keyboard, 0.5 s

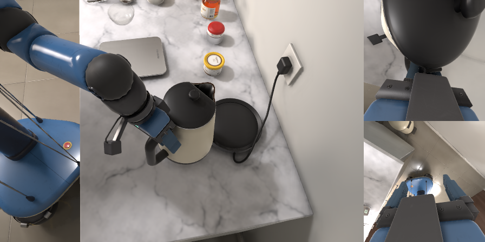R -304 502 -125, 0 100 0, -57 0 -82, 94. L -12 552 218, 42 89 -16, 66 -42 -62, 29. Camera 1645, 3 90 44, 100 -3 0

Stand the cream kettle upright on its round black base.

L> d90 f2 w57 e15 x15
